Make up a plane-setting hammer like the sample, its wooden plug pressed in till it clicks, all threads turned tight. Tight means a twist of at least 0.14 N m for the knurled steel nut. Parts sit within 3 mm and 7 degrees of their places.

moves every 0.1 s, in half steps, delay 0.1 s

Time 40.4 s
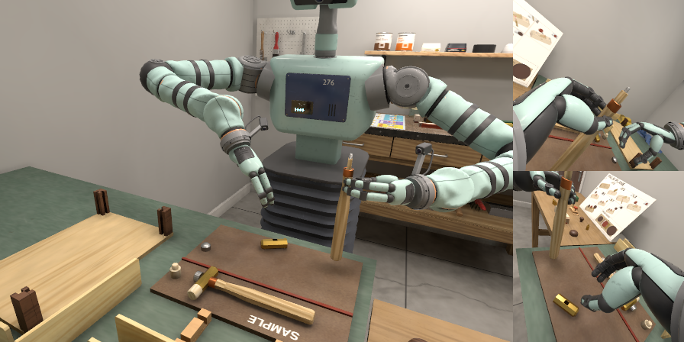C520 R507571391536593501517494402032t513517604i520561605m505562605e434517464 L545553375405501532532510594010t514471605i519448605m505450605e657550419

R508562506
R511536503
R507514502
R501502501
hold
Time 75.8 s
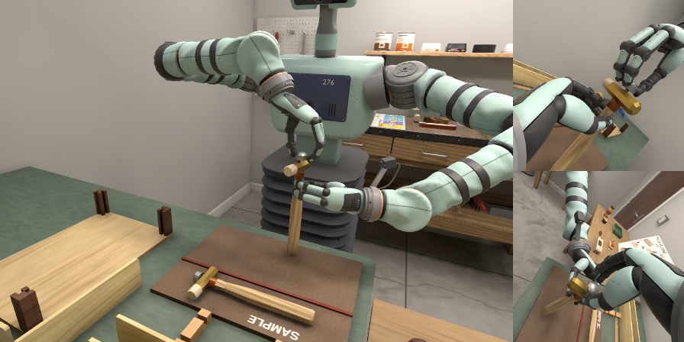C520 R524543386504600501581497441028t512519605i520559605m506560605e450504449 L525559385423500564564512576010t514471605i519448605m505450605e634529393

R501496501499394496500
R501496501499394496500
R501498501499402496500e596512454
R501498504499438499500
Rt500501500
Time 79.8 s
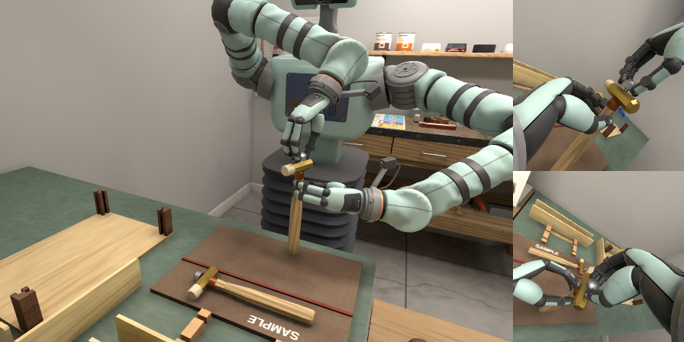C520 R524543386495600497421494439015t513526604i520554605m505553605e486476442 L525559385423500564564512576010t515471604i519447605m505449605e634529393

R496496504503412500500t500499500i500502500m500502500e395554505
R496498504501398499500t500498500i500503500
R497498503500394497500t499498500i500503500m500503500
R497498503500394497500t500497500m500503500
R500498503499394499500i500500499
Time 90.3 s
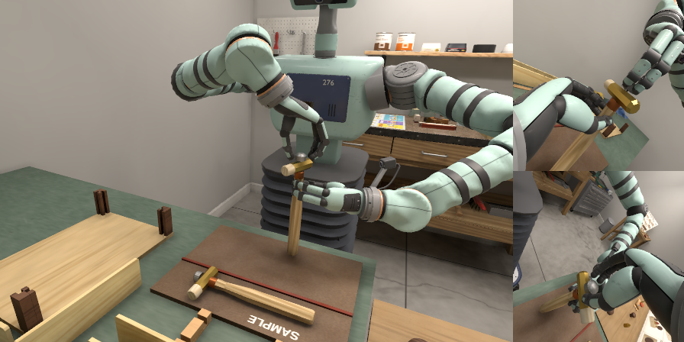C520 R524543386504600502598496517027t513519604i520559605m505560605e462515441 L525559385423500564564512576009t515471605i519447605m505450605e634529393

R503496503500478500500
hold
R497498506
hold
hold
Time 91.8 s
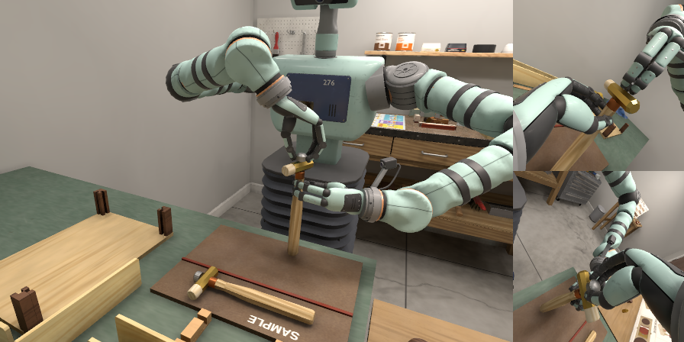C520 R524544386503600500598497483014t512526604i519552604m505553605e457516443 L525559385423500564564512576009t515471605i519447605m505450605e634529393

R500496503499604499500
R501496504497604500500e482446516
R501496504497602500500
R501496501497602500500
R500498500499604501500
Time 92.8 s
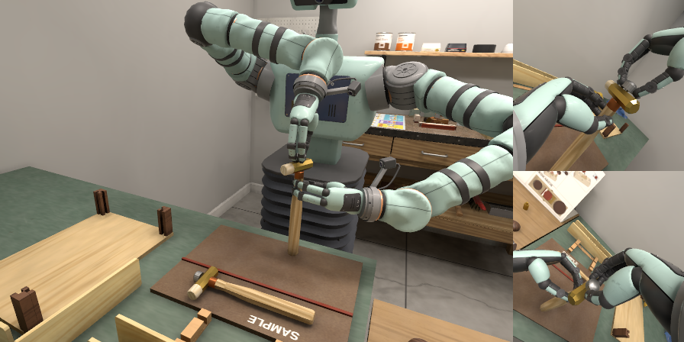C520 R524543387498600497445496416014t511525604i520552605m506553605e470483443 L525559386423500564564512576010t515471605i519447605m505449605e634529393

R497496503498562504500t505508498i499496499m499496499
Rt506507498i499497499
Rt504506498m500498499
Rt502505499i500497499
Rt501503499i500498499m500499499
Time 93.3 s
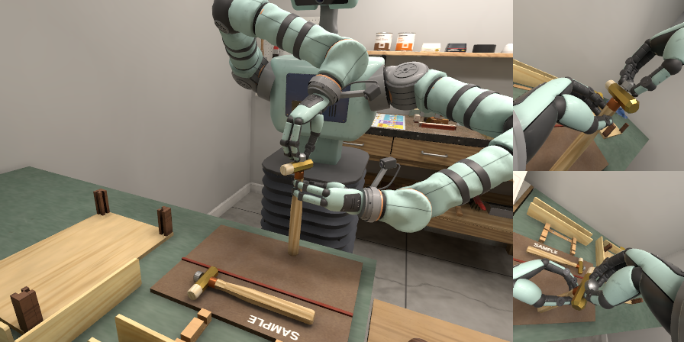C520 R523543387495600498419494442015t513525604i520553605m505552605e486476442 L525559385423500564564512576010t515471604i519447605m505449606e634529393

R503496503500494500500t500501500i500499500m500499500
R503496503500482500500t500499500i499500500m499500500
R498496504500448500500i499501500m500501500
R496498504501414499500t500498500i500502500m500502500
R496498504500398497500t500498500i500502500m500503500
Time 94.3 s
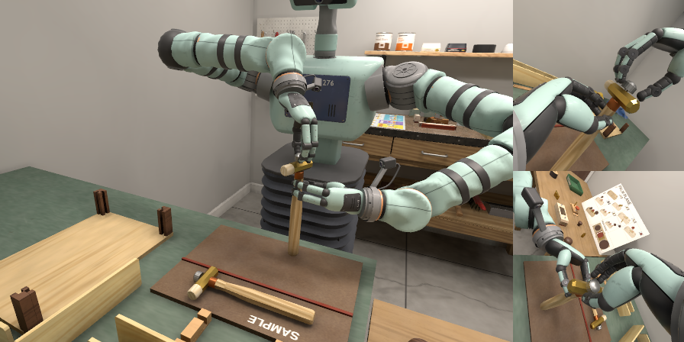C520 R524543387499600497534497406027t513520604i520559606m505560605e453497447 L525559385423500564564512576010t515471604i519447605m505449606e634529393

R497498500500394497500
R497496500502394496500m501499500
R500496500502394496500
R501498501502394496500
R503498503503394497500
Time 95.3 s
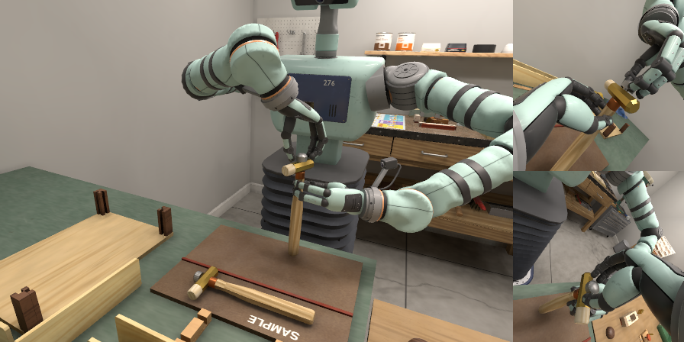C520 R524543386504600502594495535028t512519604i520560606m506559605e468514438 L525559385423500564564512576010t515471604i519447605m505449606e634529393

R501498501t500502501i500497500m500497500
R504498499501502501500t500504501i500494500m500495500e514508495
R503498500501504501500t500504500m500495500e510514499
R500498503500508500500t500502500i500499500m500499500e500512500
R498498504500512500500t501505498i500498499m499498499
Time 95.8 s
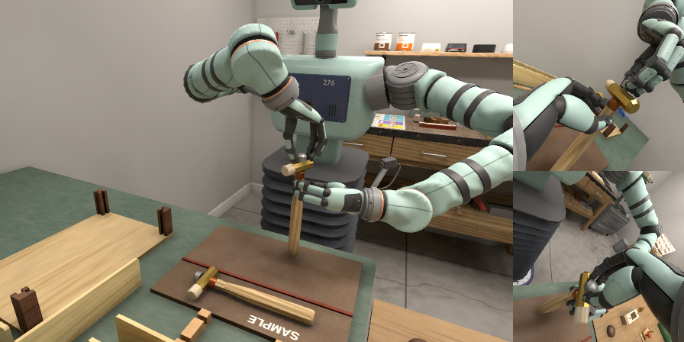C520 R524543386504600503594496533020t512522605i520555606m506555605e470515438 L525559385423500564564512576010t515471604i519447605m505449606e634529393

R497498506500522500500t501510497i500497498m499497498
R498496504500554500500t501514496i499494498m499495498
R500496503500586500500
R498496504497600500500t503512497m500497499
R500496506497602500500i499496499m500497499
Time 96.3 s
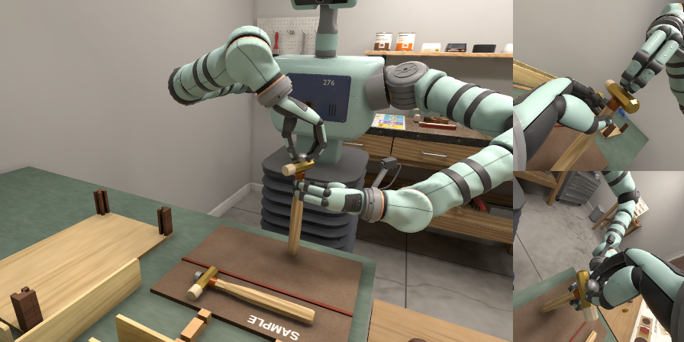C520 R524543386503600501598497482014t511525604i520553604m505552604e459518442 L525559385423500564564512576009t515471604i519447605m505449605e634529393

R501496504499604499500i499495499m500496499
R501496504497604500500t503512497e481452515
R501498504497602500500
R503498503499602501500t504513497i500495499
R501496501499604501500
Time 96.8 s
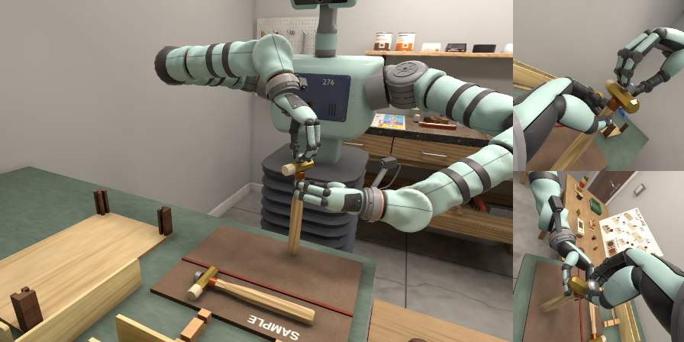C520 R524543386501600497540497408014t511526604i519552605m505552604e450507448 L525559385423500564564512576009t515471604i519447605m505449605e634529393

R501496501499604501500
R501498501499604501500t504510497
R499498501498604504500t504508498i499496499m500497499e611416476
R499496501500604506500t504506498i499497499m500498499
R499496501498598504500
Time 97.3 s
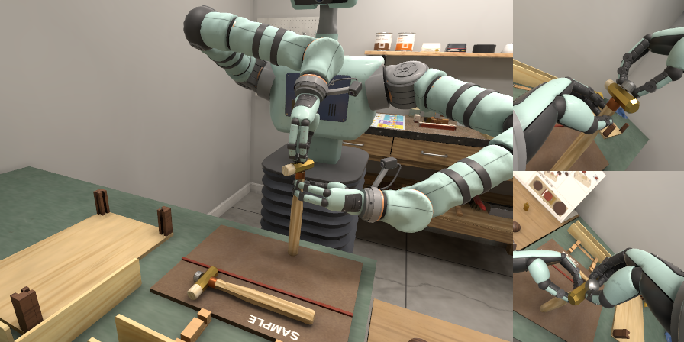C520 R524543386497600497445496416014t511526604i520553605m505552604e470485442 L525559385423500564564512576009t515471604i519447605m505449605e634529393

R500496503500562503500t505506499
Rt506507498
Rt504510498i499495499m500496499
R497496503499500501500t503506499i499496499m500498500
hold
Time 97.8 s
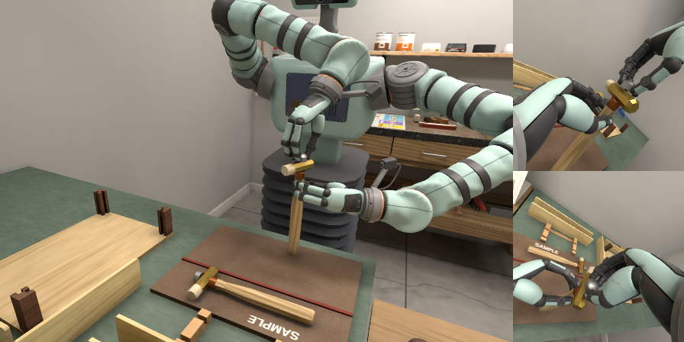C520 R524543386495600498419495442014t513526604i520553605m505552604e486478441 L525559385423500564564512576009t515471604i519447605m505449605e634529393

R500498503t503507499m500497499
Rt502505499i499496499m500498499
R499496501500494500500t501502500i500499500m500499500
R499496501500482500500t500500499i500501500m500501500
R497498503501448499500t500499500i500502500m500502500
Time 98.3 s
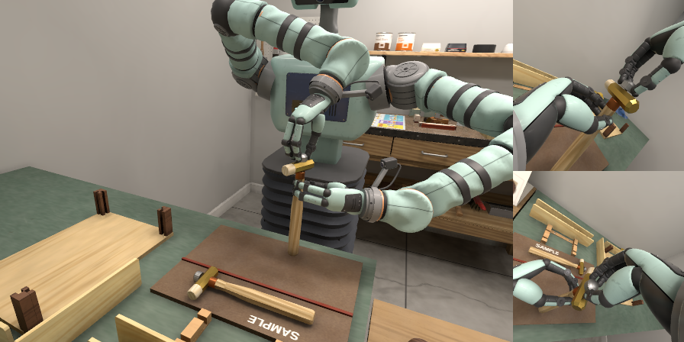C520 R524543386495600498421494439015t512525605i520553605m505552605e486478441 L525559385423500564564512576009t515471604i519447605m505449606e634529393

R498498504501414499500t500498500i500502500m500503500
R498496504500398497500t500498500i500503500m500503500
R497498503500394497500t500495500i500505500m500505500
R497498503500394497500t500496500i500504500
R500498503500394497500
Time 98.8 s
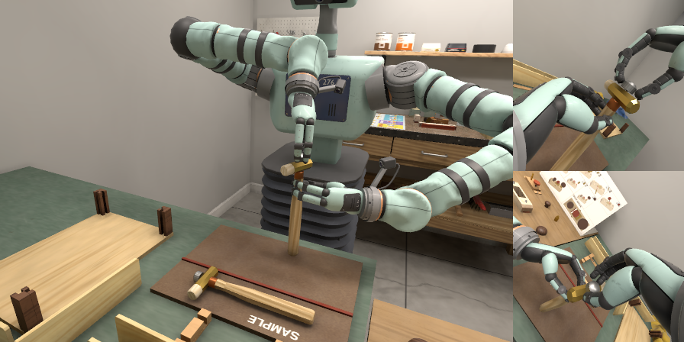C520 R524543386498600497494496400024t512521605i520558605m505557605e462491444 L525559386423500564564512576009t515471604i519447605m505449605e634529393

R499498501500394497500
R499496501500394497500m501501500
R499496501500394497500e493570498
R499498501500394497500
R499498501502394496500
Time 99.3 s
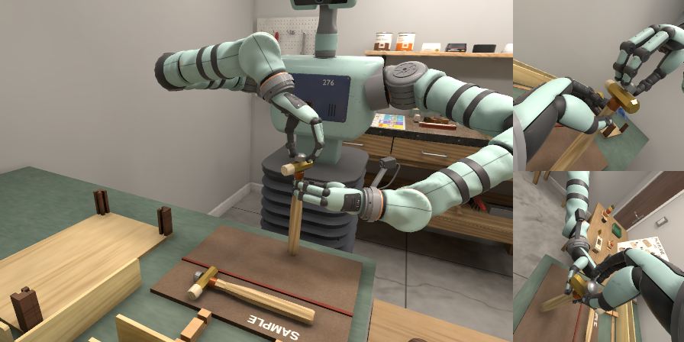C520 R524543386502600498581497442028t512519605i520560605m506560605e450510448 L525559386423500564564512576009t515471604i519447605m505449605e634529393

R500496500503394497500
R503496503503394497500
R504496504500400497500
R503496503500438497500
hold
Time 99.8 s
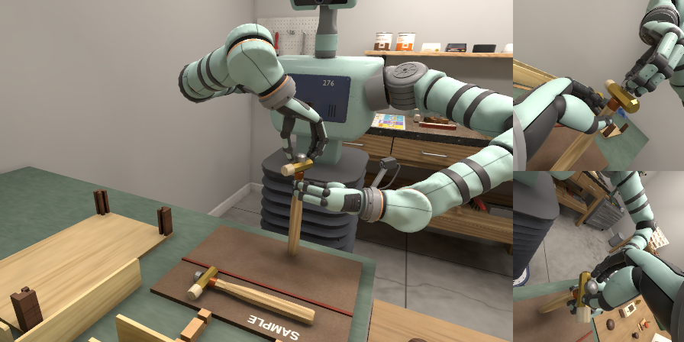C520 R524543386505600502595495531028t512519605i520560605m506560605e466516439 L525559385423500564564512576009t515471604i519447605m505449605e634529393

hold
hold
hold
R500498503t500504500i500497500m500497500
R498500504t500506500i500495500m500495500
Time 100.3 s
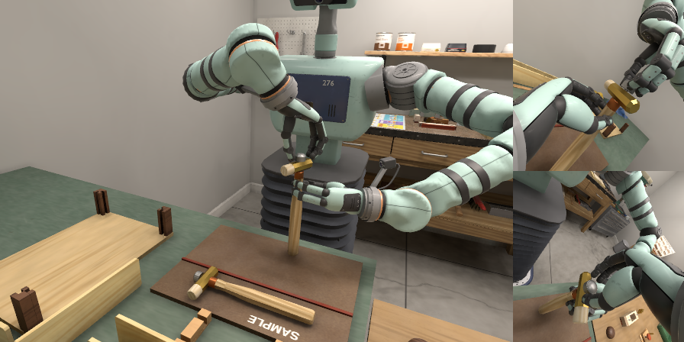C520 R524543386504600503594495535028t512519605i520560605m506560605e469515437 L525559385423500564564512576010t515471604i519447605m505449605e634529393

R498500504499504501500i500495500
R498498504499508501500t500504500i500495500m500495500
R498496504500512500500t501503499i500499500m500500499
R498496504500522500500t501507498i500498499m500499499
R498498504500554500500t502512496i499496498m499497498
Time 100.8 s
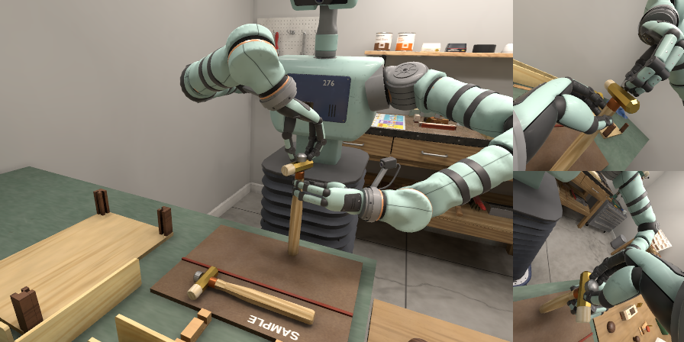C520 R524543386504600502596496527018t512524605i520554605m506554605e467515438 L525559385423500564564512576010t515471604i519447605m505449605e634529393

R498498504500586500500
R498496504499600501500t502512497i499495499m500495499
R500496506497604500500
R501496504497604500500t502511497
R501496504499602499500t502512496i499494498m500495498
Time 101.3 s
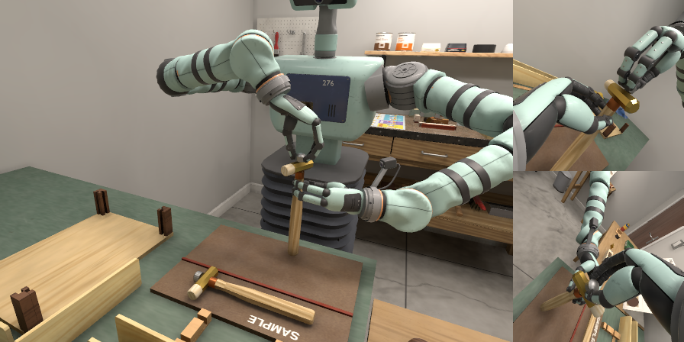C520 R523543386502600498584497445014t512526604i520553605m506553604e451513447 L525559385423500564564512576009t515471604i519447605m505449605e635529393

R503498503499602499500e506440503
R501498501499602501500t502511497i499495499m499496499
R500496503499604501500
R500496503499604501500
R501498501499604501500t503510497
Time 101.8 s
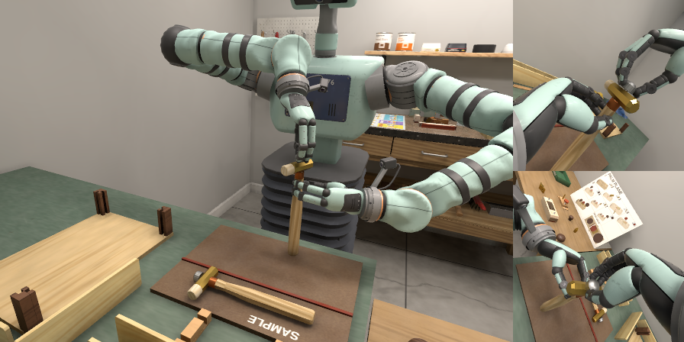C520 R524543386500600496501496400014t511527604i520553605m505553605e455495447 L525559385423500564564512576009t515471604i519447605m505449605e634529393

R500498500498604504500t503509497
R499496501500604506500t503508498i500496499m500497499
R497496503500598503500t503507498
R498496504500562503500
Ri499497499m500498499
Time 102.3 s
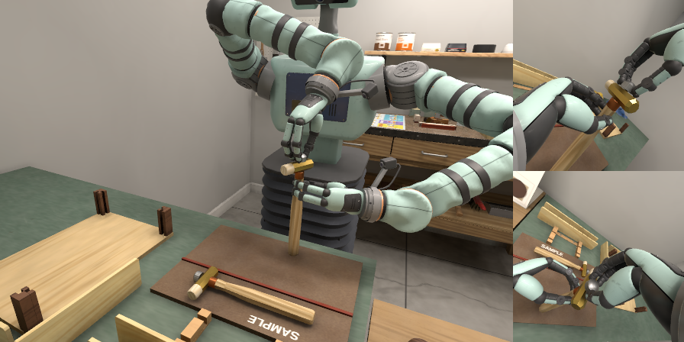C520 R524543386496600498421495439014t511526604i520552605m505553605e483478442 L525559385423500564564512576009t515470604i519447605m505449606e634529393

R497496503
Rt502507499
Rt502505499i499498499m500499499
R500496503500494500500t501502500i500499500m500499500
R500496503500482500500t500499500i500501500m500501500
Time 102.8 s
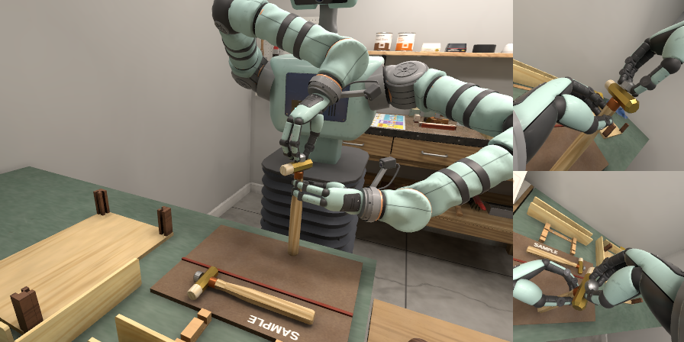C520 R524543386495600498419495441015t512526604i520553605m505553605e487477442 L525559385423500564564512576009t515470604i519447605m505449606e634529393

R498496504500448500500t500499500m500501500
R497498503501414499500t500498500i500502500m500502500
R496498504500398497500t500498500i500502500m500503500
R496498504500394497500t500496500i500505500m500505500
R497498503500394497500
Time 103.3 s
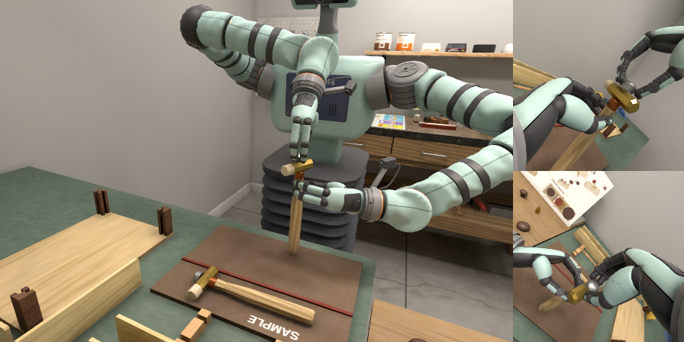C520 R524543386497600496474496403020t512523605i520556605m505556605e468485443 L525559385423500564564512576009t515471604i519447605m505449606e634529393

R500498503500394497500
R500498503500394497500e445580521
R499496501500394497500t501499500
R497496500500394497500
R497498500500394497500
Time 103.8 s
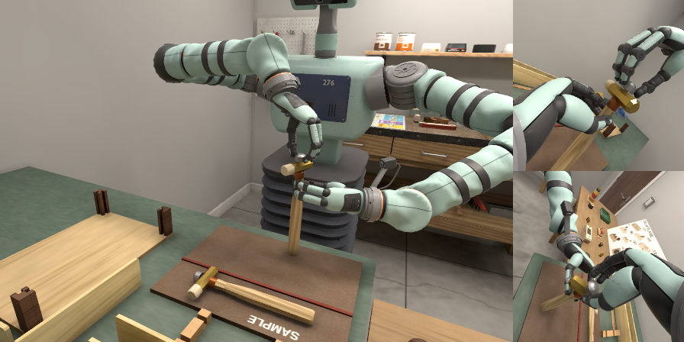C520 R524543386501600497568497426027t512520604i520560605m505559605e449505449 L525559386423500564564512576010t515471604i519447605m505449606e634529393

R500498500502394496500
R501498501503394497500
R503498503503394497500
R503496503501400499500
R503496503499438499500
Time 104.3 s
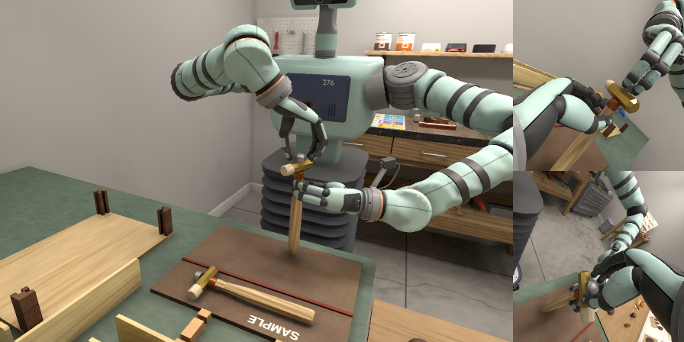C520 R523543386504600502598496517027t513519605i520560605m505559605e461515441 L525559385423500564564512576009t515471604i519447605m505449606e634529393

R501496504500478500500
hold
hold
hold
R500498503500502500500t500503500i500497500m501498501
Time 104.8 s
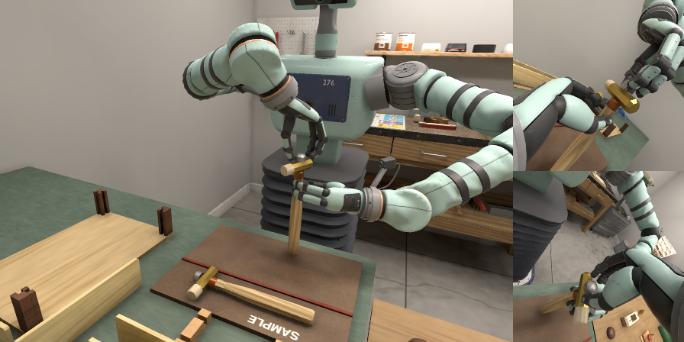C520 R524543386504600503593495535027t513519605i520560605m505559605e469514438 L525559386423500564564512576009t515471604i519447605m505449606e634529393

R500500503t500505500i500495500m501496501e503514500
R497500503500504500500t500505500i500495500m500496500e503518500
R498498504500508500500t500503500i500497500e499514501
R498496504500512500500t500504499i500497499m500497499
R498498504500522500500t500509498i499496499m500496499
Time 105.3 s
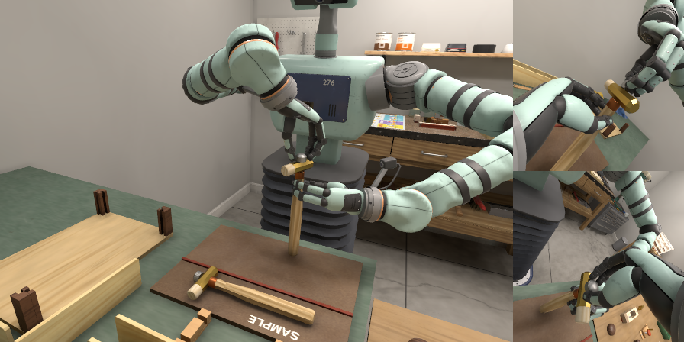C520 R524543386504600503595496531019t513523605i520554605m505555605e469516438 L525559385423500564564512576010t515471604i519447605m505449606e634529393

R498498504500554500500t501513496i499494498m500494498
R498498504500586500500
R498496504499600501500t502512496i499494498m500494498
R498496504497604500500
R501496504497604500500
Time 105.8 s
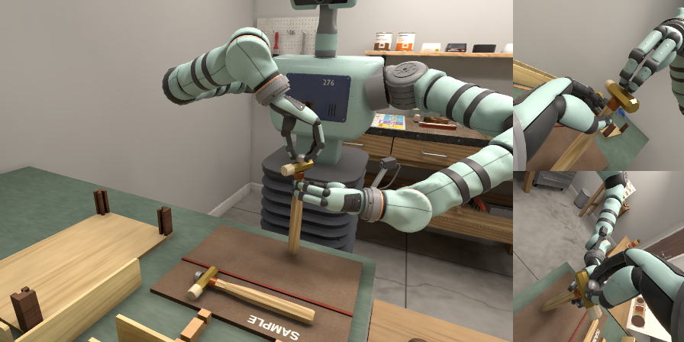C520 R523543386503600500593497463014t512526604i520552605m506553605e455518445 L525559385423500564564512576009t515470604i519447605m505449606e634529393

R501496504499602499500i499495499e477454516
R501496504499602499500
R501496501500604500500
R500498500499604501500
R500498503499604501500
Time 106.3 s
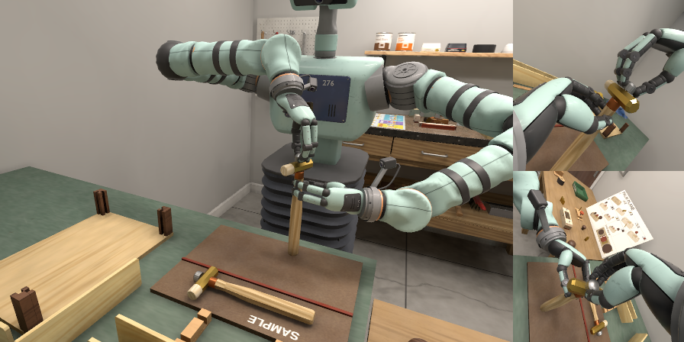C520 R524543386501600497521497402014t512526604i520552605m506553605e451504447 L525559385423500564564512576009t515470604i519447605m505449606e634529393

R500496503500604503500
R500496503500604503500t503511497
R499498501500604503500
R499496501501598504500
R499496501500562503500t505510497m499495498
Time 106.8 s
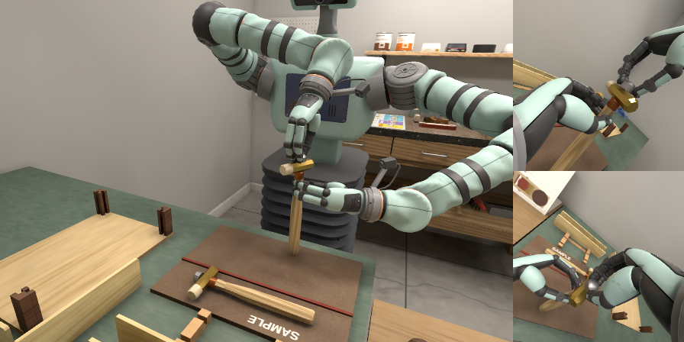C520 R524543386497600497431496428014t511526604i520552605m506553605e475483441 L525559386423500564564512576009t515470604i519447605m505449606e634529393

Rt503510498i499496499m499496499
Rt503509498
Rt502509498m500497499
Rt501506498i500497499m500498499
R501496504500494503500t500502500i500499500m500499500
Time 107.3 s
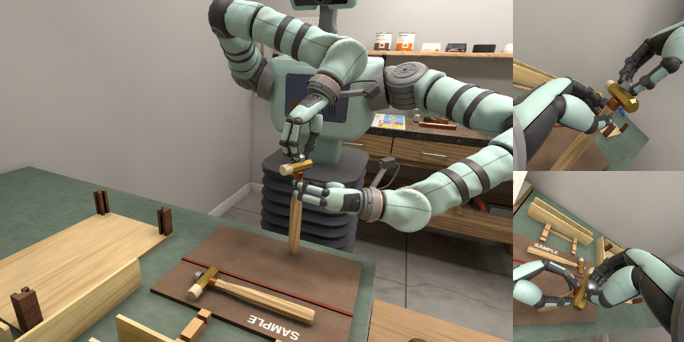C520 R523543386496600498419495442014t513526604i520553605m505553605e485479441 L525559385423500564564512576009t515470604i519447605m505449606e634529393

R500496503501482501500t500499500i500501500m500501500
R500496503501448499500t500499500m500501500
R497498503500414497500t500499500i500502500m500502500
R496498504500398497500t500498500i500503500m500503500
R496496504500394497500t500495500i500505500m500505500
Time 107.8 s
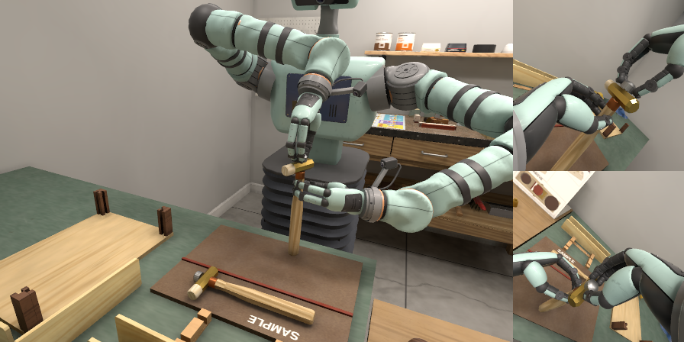C520 R524543386497600497455496411018t513524605i520555605m505554605e473484442 L525559385423500564564512576009t515470604i519447605m505449606e634529393

R497496503500394497500
R500498503500394497500m500503500
R500498503500394497500
R499498501499392496500
R497496500499394496500
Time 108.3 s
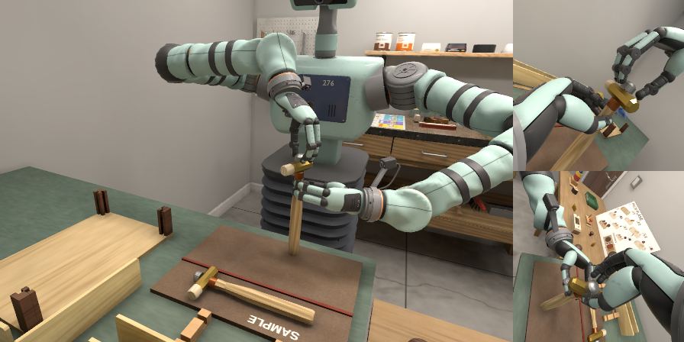C520 R524543386501600498552498414028t513519604i520559605m505559605e451505448 L525559385423500564564512576009t515470604i519447605m505449606e634529393

R497496500500394497500
R499498501502394496500
R501498501502394496500
R503496503500394497500
R503496503500402497500
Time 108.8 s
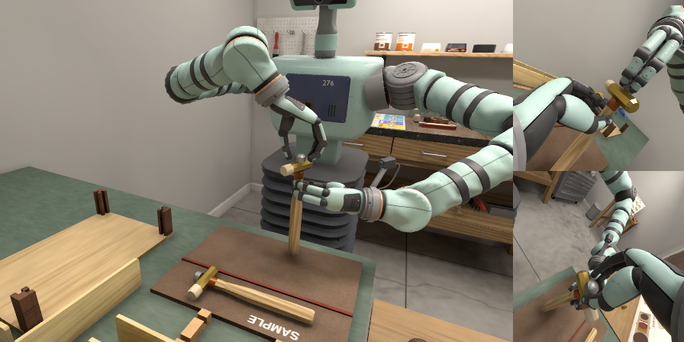C520 R523543386504600501600496498028t513519604i520559605m505559605e457517443 L525559385423500564564512576009t515470604i519447605m505449606e634529393

R501496504501438499500
R500496503500478500500
hold
hold
R500498503t500503500i500497500m500497500
